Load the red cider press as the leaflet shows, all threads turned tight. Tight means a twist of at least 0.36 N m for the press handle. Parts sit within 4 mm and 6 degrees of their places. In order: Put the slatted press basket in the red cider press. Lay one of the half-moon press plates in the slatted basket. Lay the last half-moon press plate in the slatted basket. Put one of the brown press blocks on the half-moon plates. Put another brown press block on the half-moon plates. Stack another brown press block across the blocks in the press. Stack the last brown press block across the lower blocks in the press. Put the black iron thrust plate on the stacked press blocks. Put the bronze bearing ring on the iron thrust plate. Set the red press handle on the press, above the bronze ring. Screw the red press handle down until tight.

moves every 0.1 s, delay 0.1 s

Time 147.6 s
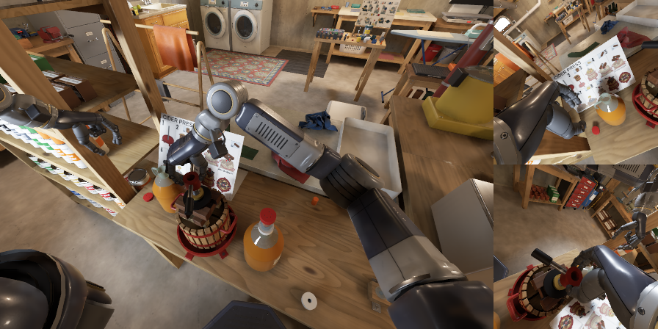C548 R462597327500600500401500486034t515523624i524572625m505571625r490543556l478542551e553578308 L396593355514599497458503409037t515479624i524427626m506427625r490460566l479461560e375569261

R501507499
R502508499
R502507499
R501506499
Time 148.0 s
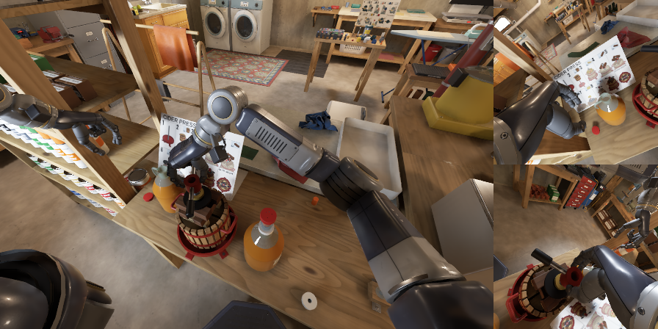C548 R462601327500600500401500486034t515523624i524572625m505571625r490543556l478542551e554580308 L396593355514599497458503409037t515479624i524427626m506427625r490460566l479461560e375569261

R501505499
hold
hold
R500500498500511500500
